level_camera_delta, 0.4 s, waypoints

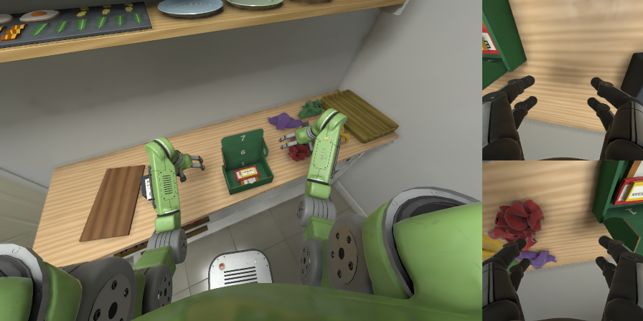R 259 601 519, -19 89 42, -96 -8 -25, 110, tips 18 -63 147, 18 63 147, -18 63 147, -18 -63 147. L -237 666 406, 13 95 30, -95 21 -25, 85, tips 18 50 147, 18 -50 146, -18 -50 146, -18 50 147. Base. Camera 1661, 0 83 56, 100 0 0

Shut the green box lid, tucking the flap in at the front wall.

R503501500500500500499i500499500m500500500r500501500 L503499500500500500501t500501500i500500500m500500500r500500500 B488469539
